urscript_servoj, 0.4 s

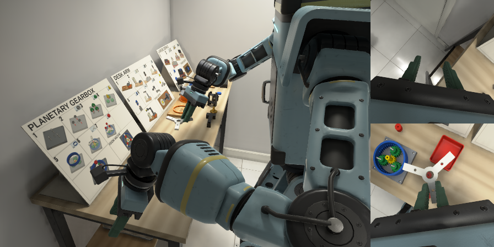R joints 52 27 -67 119 -142 85 37, 384 -31 133, 34 29 -89, 64 -77 0, 15. L joints 10 65 -14 115 -143 76 60, 409 477 123, 42 24 -87, 48 -88 -1, 50. Torso joints 519. Base. Camera 160 769 576, 23 -84 -49, -96 -27 0
servoj([0.8991, 0.4708, -1.1697, 2.0779, -2.4861, 1.4912, 0.6376]) # right
rq_move(219) # right
servoj([0.1659, 1.1346, -0.2490, 2.0096, -2.4887, 1.3284, 1.0532]) # left
rq_move(140) # left
set_torso([0.519])
set_base([0.000, 0.000, 0.0000])

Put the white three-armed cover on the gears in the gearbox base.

servoj([0.9798, 0.2202, -1.2590, 1.8764, -2.4755, 1.4582, 0.5569]) # right
rq_move(255) # right
servoj([0.1640, 1.1376, -0.2451, 2.0128, -2.4869, 1.3267, 1.0547]) # left
